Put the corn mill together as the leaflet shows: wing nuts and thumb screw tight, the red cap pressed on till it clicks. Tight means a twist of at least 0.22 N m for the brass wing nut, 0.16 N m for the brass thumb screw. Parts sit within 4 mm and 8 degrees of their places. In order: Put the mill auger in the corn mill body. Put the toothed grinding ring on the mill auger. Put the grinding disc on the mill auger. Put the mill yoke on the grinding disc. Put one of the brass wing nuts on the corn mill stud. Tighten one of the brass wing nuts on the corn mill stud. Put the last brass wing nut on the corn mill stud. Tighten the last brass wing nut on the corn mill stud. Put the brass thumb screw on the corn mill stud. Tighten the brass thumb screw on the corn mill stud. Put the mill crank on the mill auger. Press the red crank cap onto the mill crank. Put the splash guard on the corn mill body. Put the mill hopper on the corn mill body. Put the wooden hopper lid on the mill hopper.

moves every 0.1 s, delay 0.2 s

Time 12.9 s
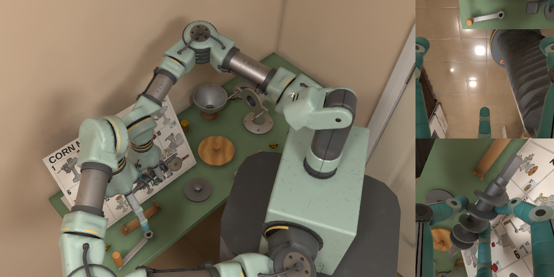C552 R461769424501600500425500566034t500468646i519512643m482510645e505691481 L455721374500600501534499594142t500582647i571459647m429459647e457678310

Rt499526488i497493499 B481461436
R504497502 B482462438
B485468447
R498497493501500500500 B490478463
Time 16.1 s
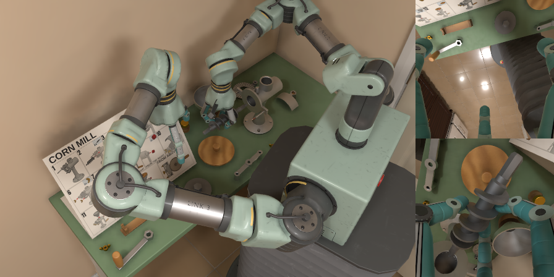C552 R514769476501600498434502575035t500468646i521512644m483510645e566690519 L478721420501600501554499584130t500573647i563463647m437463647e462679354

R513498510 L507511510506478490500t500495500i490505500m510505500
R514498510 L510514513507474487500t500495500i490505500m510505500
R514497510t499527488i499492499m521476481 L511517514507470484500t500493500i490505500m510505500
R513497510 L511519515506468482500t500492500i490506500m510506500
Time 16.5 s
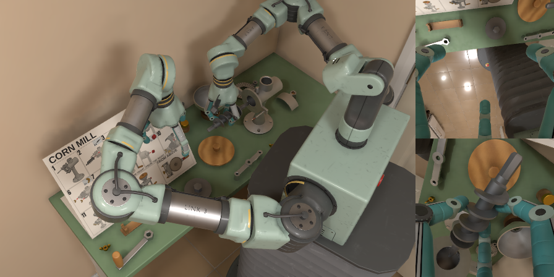C552 R518770480505600494434508575035t500468646i521512644m483510645e572691522 L480725424510599508533489594107t500564647i552470647m448470647e459689353

R513497510 L510519516505468480500t500492500i490506500m510506500
R513497510 L510519516504469479500t500492500i490506500m510506500
R513497510 L510519516502470478500t500492500i490506500m510506500
R513497509500500499500t500522491i472487484m525490484 L511520516501470477500t500491500i489506500m511506500
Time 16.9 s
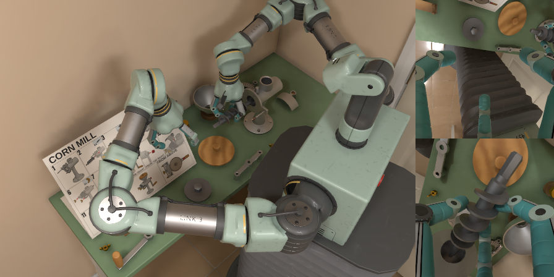C552 R523770483505600494434508575035t500468646i522511645m484510645e577690524 L484732430526594522492479597082t500555647i540477647m460477647e457704353

R509499506t500510497i472491484m519499492 L511520516499471476500t500489500i489506500m511506500e504551502
Rt500510497i480494489 L511520517499472475500t500488500i490506500m510506500e506550501
Rt500491508i509508511m494508509 L509516514498477478500t500488500i495503500m505503500e507543502
R501500499t500493506i509507510m495508507 L505509508499486486500t500487500i497502500m503502500
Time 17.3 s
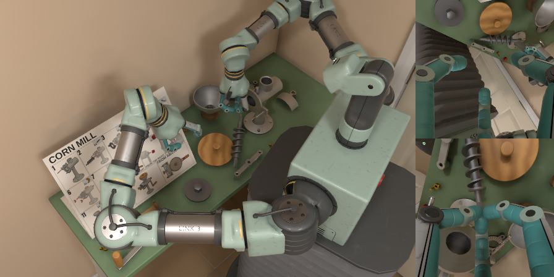C552 R527769487505600494434508575000t500489640i505501636m495498638e581690526 L488739436541584535453487587054t500542647i527484647m473484647e458722353

Rt500499504i507505507m497506505 Lt500497499i496502499m504502499
Rt500507501i499500502m501501502 Lt500491496i486508494m514508494
Rt500509501 Lt500497499i499501499m501501499
Rt500508500i496498500m503498500 Lt500492498i494504497m506504497
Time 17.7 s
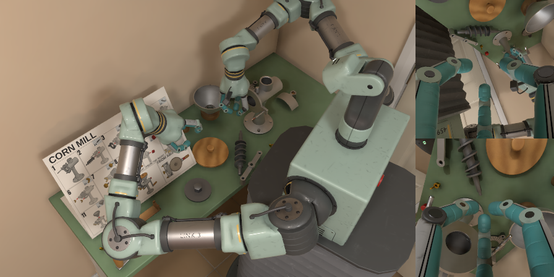C552 R526769487505600494434508575012t500485646i513507646m491505646e581690526 L490742440548577542437497578037t500531646i521488646m479488646e460728353

Rt500506500i496497500m504498500 Lt500488496i489507494m511507494
R500498498500499500500t500493499i503502500m494503500 Lt500501501i506497502m494497502
R500497493500494500500t500485499i511507500m486507500 Lt500505503
R500497488500489501500t500477500i519511500m480511500
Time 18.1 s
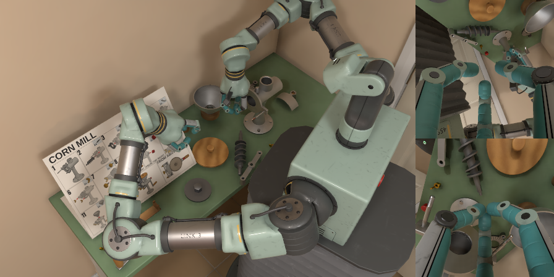C552 R527769487505600494434508575002t500493647i509505647m493505647e581690526 L490742440548577542438497578013t500519643i510494641m490494641e460728353

R500497484500486501500t500474500i522513500m477514500
R500498484501486501500t500480500i518510500m482511500
R499498485501486501500
R500499486500485501500
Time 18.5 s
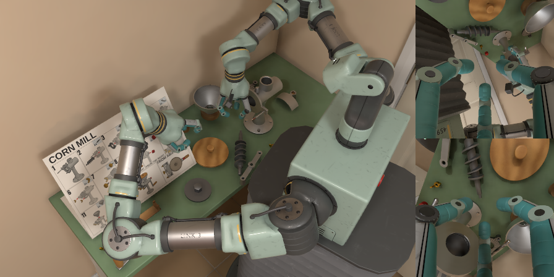C552 R526769483505600495425508566052t500465647i529517647m471517647e578689524 L490742440548577542438497578035t500526646i522488646m478488646e460728353

R500500486500485501500
R500502486500485501500
R500505484500486501500
R499508483500486500500
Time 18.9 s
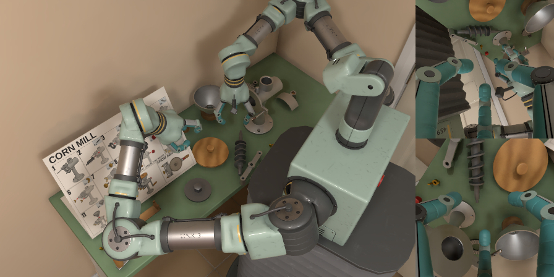C552 R526769478505600496414506551068t500458647i536521647m464521647e574688523 L490742440548577542438497578036t500526646i522487646m478487646e460728353

R499511481500486500500
R499514482501486500500
R500517482500486501500
R500519484500486501500
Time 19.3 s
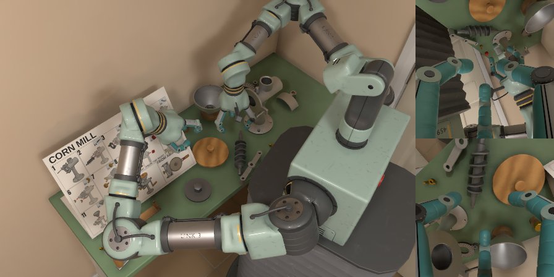C552 R525772472506600497407506535069t500458647i537521647m464521647e568690520 L490742440548577542438497578036t500526646i522487646m478487646e460728353

R500520485500486501500
R500521487501487500500
R502522488500488500500
R504523491500490500500
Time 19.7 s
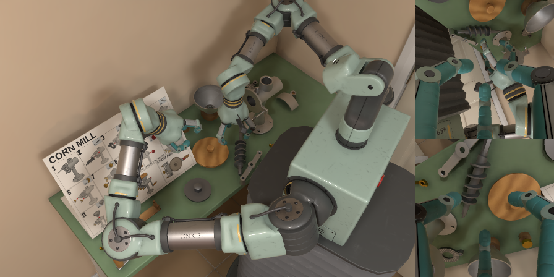C552 R525780467505600499402505518069t500458647i537521647m464521647e562694517 L490742440548577542438497578036t500526646i522487646m478487646e460728353

R507525494500493501500
R508523498
R507515499 L502499500
R504506500
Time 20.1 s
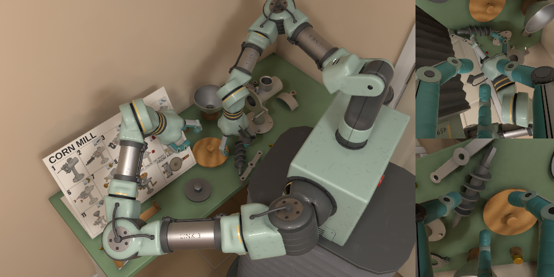C552 R526789464505600500400505507069t500458647i537521647m464521647e558700516 L490742440548577542438497578036t500526646i522487646m478487646e460728353

hold
hold
hold
hold
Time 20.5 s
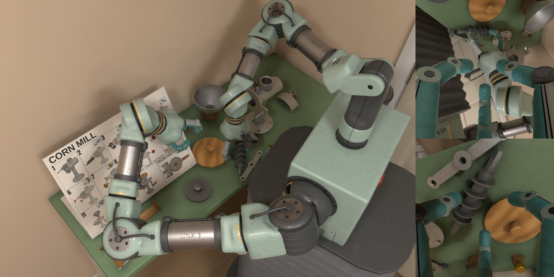C552 R527792464505600500400505507069t500458647i537521647m464521647e559701516 L490742440548577542438497578036t500526646i522487646m478487646e460728353

R504507501
R507514503
R508520503500501499500
R506519502
R504518501
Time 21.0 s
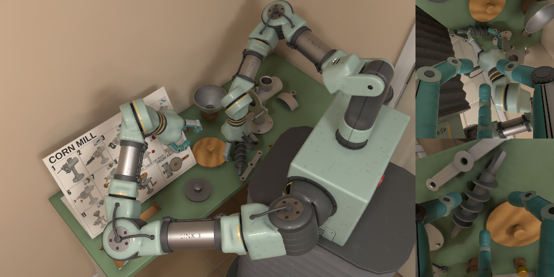C552 R528796465505600500400505507069t500458647i537521647m464521647e559704517 L490742440548577542438497578036t500526646i522487646m478487646e460728353

R503517500
R502516499
R501515499
R501510499
